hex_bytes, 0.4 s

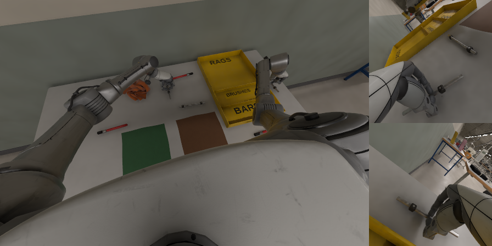R 595 647 613, 0 100 0, 96 0 27, 0, tips 18 42 122, 19 62 123, 7 48 69, -11 46 61. L -112 646 563, 0 100 0, -96 0 -28, 0, tips 18 -41 122, 20 -61 124, 7 -47 69, -11 -45 61. Base. Camera 1462, 0 90 43, 100 0 0

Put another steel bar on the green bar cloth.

8067FC735800800800FFF7F88137FF7F77EE8008008008007FF8157ED80480A743800800800FFF8008008008008008008007F37F98007E87F8800800800
